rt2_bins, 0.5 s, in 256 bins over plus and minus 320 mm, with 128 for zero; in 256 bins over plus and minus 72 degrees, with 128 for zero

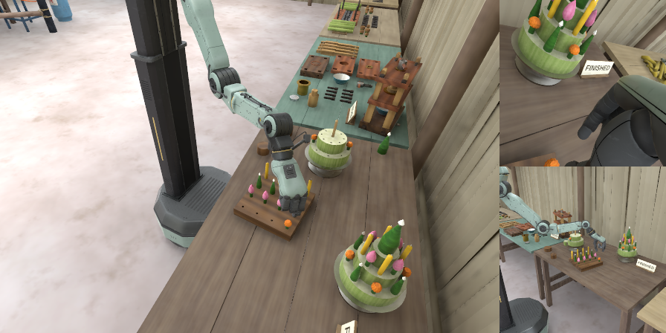R 712 -392 150, 0 0 -100, 70 -71 0, 19, tips 19 29 149, 20 83 151, 8 53 89, -14 49 80. Base. Camera 864 -995 847, -34 67 -66, 88 47 2

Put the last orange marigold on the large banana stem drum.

0 128 128 118 128 128 128 212 128 128 128 128 128 128 128 128 128 128 128 128 128 128 128
